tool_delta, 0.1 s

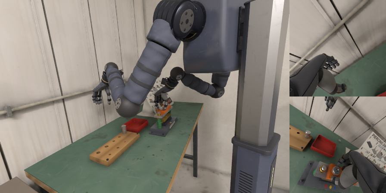R 81 245 793, 1 100 0, -75 0 67, 20, tips 15 22 124, 15 72 125, 6 44 72, -10 41 63, -22 40 57. L -265 193 822, 0 100 0, 88 0 -48, 59, tips 15 -10 125, 21 -84 126, 4 -84 126, -12 -84 122, -28 -86 110. Base. Camera 1206, -2 21 98, 100 8 0

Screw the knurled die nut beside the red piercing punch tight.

R501499500500501447499t500500500i500500500m500500502r500499503l500500501 L500500500500500500501t500500500i500500500m500500500r500500500l500500500 B500500500
